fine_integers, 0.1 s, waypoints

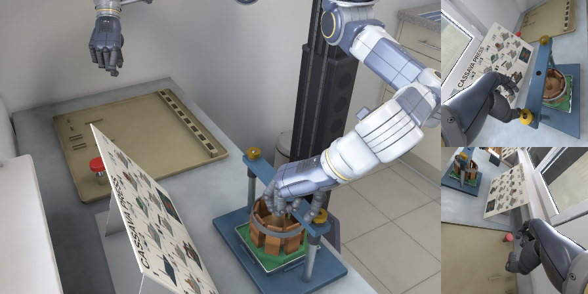R 576 -100 273, 0 0 -100, 52 85 0, 20, tips 16 23 106, 17 71 108, 6 43 74, -10 41 66, -21 39 60. L 477 498 213, 0 0 -100, -61 79 1, 35, tips 9 -22 124, 24 -72 126, 7 -72 125, -10 -40 66, -21 -39 59. Base. Camera 859 856 725, -43 -68 -59, -84 54 -1
57577,-9971,27292,-8536,-30230,63,1963,1638,2260,10650,1665,7120,10808,629,4324,7408,-980,4062,6578,-2103,3927,5983,47692,49828,21336,10077,-29744,-82,3550,876,-2151,12409,2360,-7187,12553,659,-7215,12523,-978,-4017,6573,-2106,-3942,5940,0,0,0

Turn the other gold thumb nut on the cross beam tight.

57383,-10057,27459,-8545,-30239,-30,1998,1642,2253,10651,1657,7115,10811,630,4325,7418,-983,4064,6536,-2165,3934,5941,46640,48932,21304,11237,-29361,11,3292,1641,-2446,12443,2355,-7036,12553,661,-7219,12519,-980,-4009,6630,-2112,-3863,6004,11,-15,1
